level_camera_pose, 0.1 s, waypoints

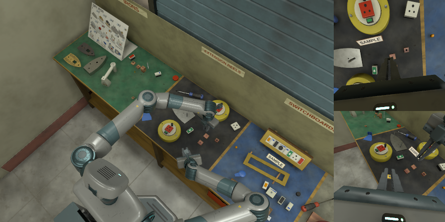R 18 1524 566, -13 71 70, 99 1 17, 12. L 154 1569 724, 0 100 1, 70 0 -71, 8. Camera 1657, -5 88 48, 100 6 0
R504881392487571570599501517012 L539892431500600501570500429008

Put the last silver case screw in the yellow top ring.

R505881391488571569599501516012 L526882434501600500570500429000
